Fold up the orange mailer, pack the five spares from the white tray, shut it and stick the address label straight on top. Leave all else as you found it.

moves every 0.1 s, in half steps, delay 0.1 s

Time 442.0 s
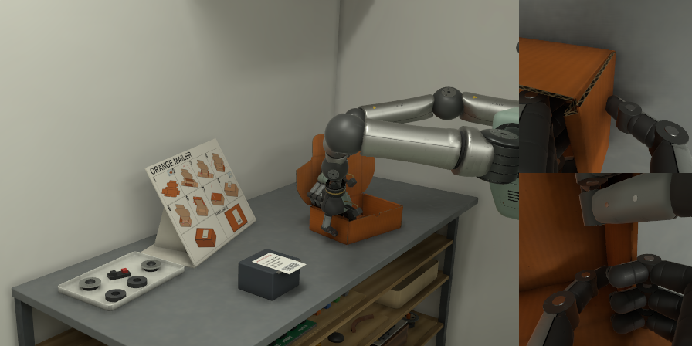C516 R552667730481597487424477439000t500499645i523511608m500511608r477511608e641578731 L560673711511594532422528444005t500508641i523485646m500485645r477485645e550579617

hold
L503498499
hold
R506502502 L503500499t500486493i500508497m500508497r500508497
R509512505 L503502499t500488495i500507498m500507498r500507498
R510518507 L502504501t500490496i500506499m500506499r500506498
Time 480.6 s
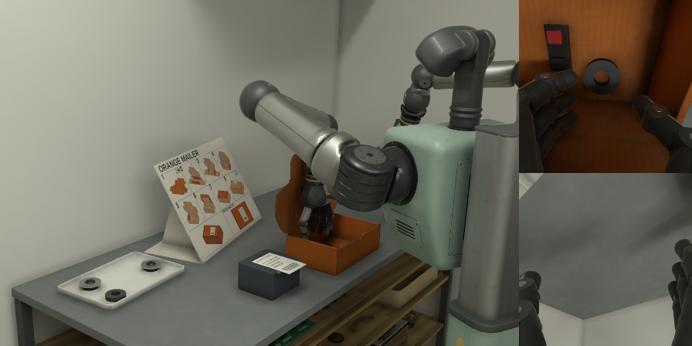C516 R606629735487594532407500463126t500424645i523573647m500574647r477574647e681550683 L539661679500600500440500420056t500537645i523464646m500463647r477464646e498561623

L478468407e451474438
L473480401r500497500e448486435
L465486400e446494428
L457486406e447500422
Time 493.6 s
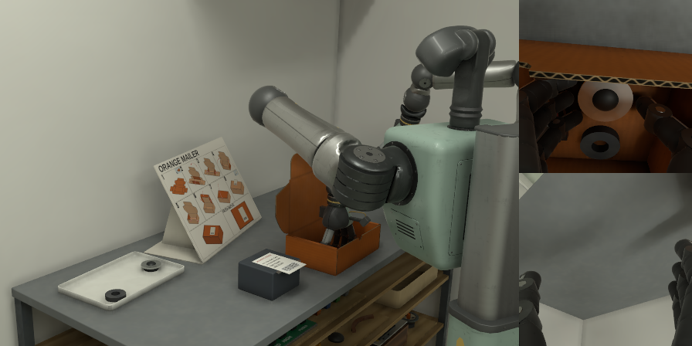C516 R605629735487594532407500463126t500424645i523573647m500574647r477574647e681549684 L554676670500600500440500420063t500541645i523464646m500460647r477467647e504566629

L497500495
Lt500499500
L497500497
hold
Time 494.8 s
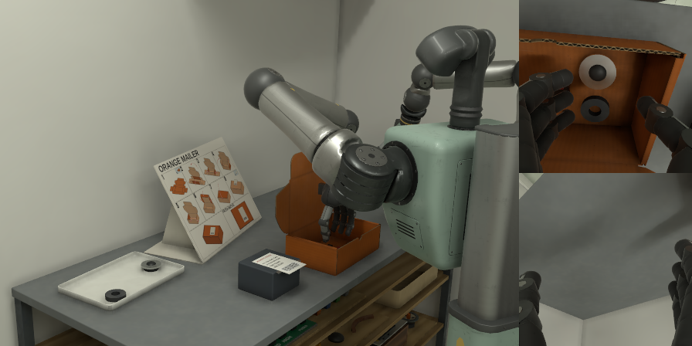C516 R606629735487594532407500463126t500424645i523573647m500574647r477574647e681549684 L551657665500600500440500420063t500541645i523460647m500460647r477461647e500554620

L440480413
L434486418e438494417
L427486426e441494409
L419486432e443504404
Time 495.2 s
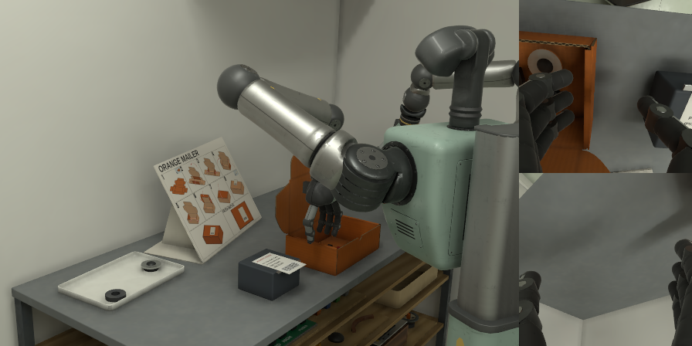C516 R605629734487594532407500463126t500424645i523573647m500574647r477574647e681550684 L538652647500600501440501420064t500541645i523460646m500460647r477460647e485551603

L413488438e448512401
L409492443498498499500e455520404
L407496449498494499500e461526406
L405500457497492501500e469530414
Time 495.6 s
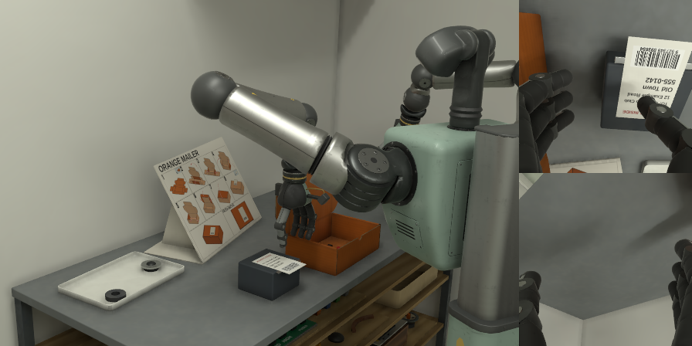C516 R605629734487594532407500463126t500424645i523573647m500574647r477574647e681549684 L519650634501600501441501420064t500542645i523460646m500460647r477460647e473554580

L402504464499490502500e477534421
L400508470499486502500e482536431
L397512473499484502500e486536441
L397512475499484502500e491532451
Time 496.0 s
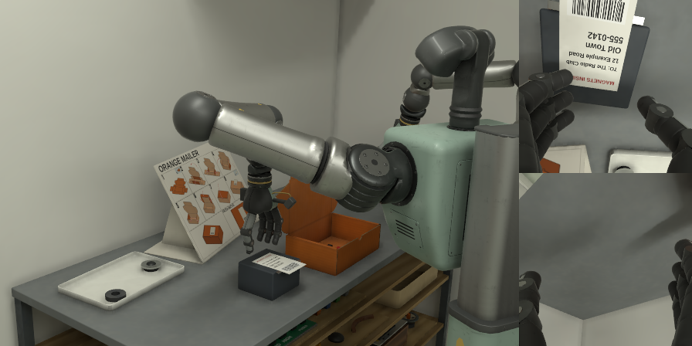C516 R605629734488594532407500463126t500424645i523573647m500574647r477574647e681550684 L497651626501600500447501415064t500542645i523460646m500460647r477460647e468562560

L399512476499484502500
L400512476499484502500
L399512476499484502500
L400512476499484502500
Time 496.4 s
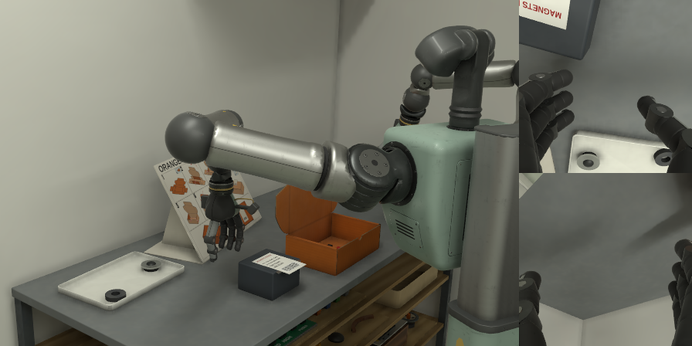C516 R605629734488594532407500463126t500424645i523573647m500574647r477574647e681550684 L474654621501600500458501409064t500542645i523460646m500460647r477460647e466570549

L400512476499484504500e499508489
L400512478499484504500e499502502
L400510478499484502500e499502504
L400512476499484502500e498500512
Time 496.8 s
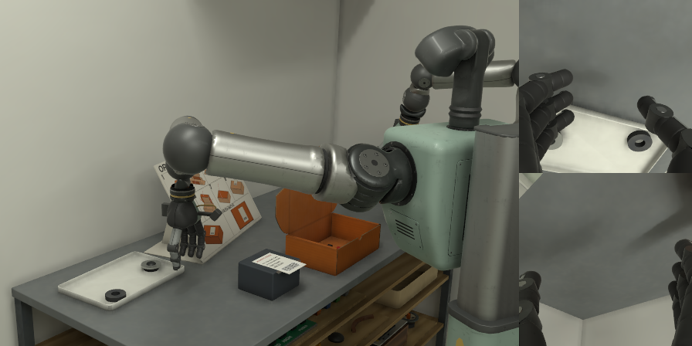C516 R605629734488594532407500463126t500424645i523573647m500574647r477574647e681550684 L451657616501600500470500405064t500542645i523460646m500460647r477460647e465573546

L400512476499484502500e498498520
L402510479501484503500e496498530
L409508481501486503500e498494539
L428506483499488504500
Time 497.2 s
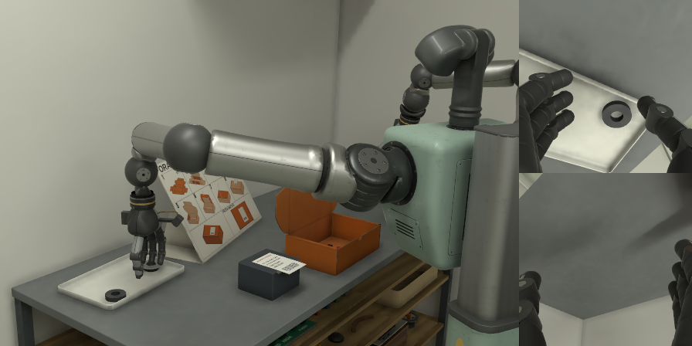C516 R605629734488594532407500463126t500424645i523573647m500574647r477574647e681549684 L429660611501600500482501402064t500542645i523460646m500460647r477460647e465573550

L451502488499492504500
L475498494
hold
hold
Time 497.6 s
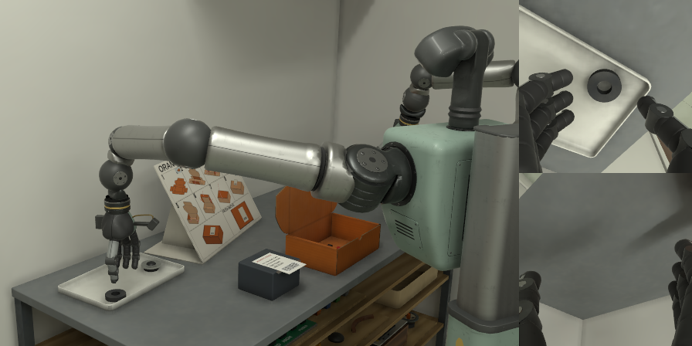C516 R605629734488594532407500463126t500424645i523573647m500574647r477574647e681550684 L416662609501600500488500401064t500542645i523460646m500460647r477460647e465573555

hold
hold
hold
L504498501
L506498502
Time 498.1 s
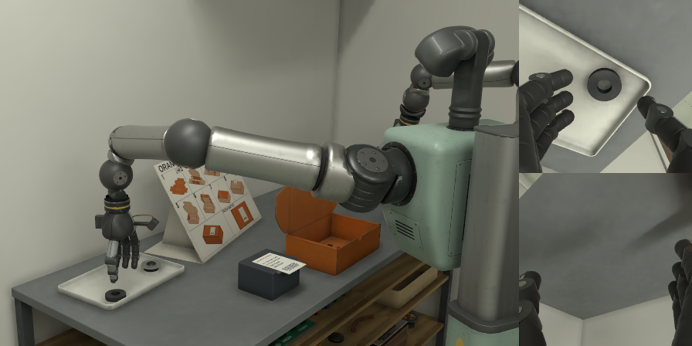C516 R605629734488594532407500463126t500424645i523573647m500574647r477574647e681550684 L416661609500600500488500401064t500542645i523460646m500460647r477460647e465573555

hold
hold
hold
L494516500
L485536500e495524522
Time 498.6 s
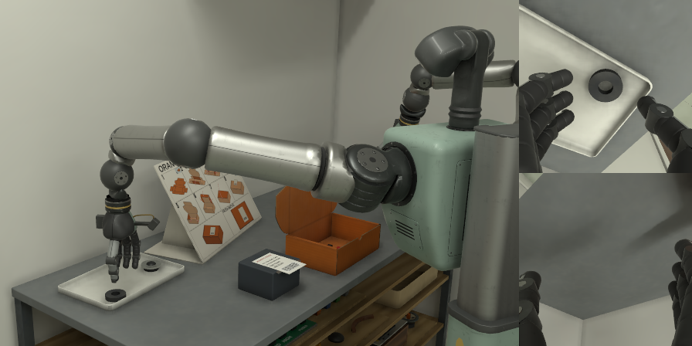C516 R605629734488594532407500463126t500424645i523573647m500574647r477574647e681550684 L417662609500600500488500401064t500542645i523460646m500460647r477460647e465573555

L483550501e494534525
L485554500e495536522
L494548500e496534518
L501538498e498522512
